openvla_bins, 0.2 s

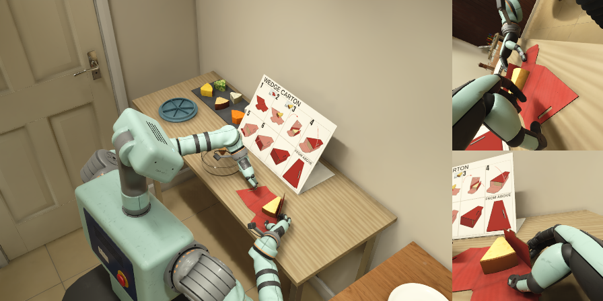R 170 245 1580, -18 -16 97, 93 -35 11, 40, tips 13 13 104, 18 65 105, 3 66 105. L 97 128 1694, 29 69 66, -43 -52 74, 23, tips 13 -14 91, 13 -64 92, 6 -36 62. Base. Camera 1249, -2 -75 -66

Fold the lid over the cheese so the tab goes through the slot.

128 128 128 128 128 128 137 128 128 128 128 129 128 128 128 128 128 132 130 131 129 129 76 128 128 128 128 130 127 128 128 128 128 128 128
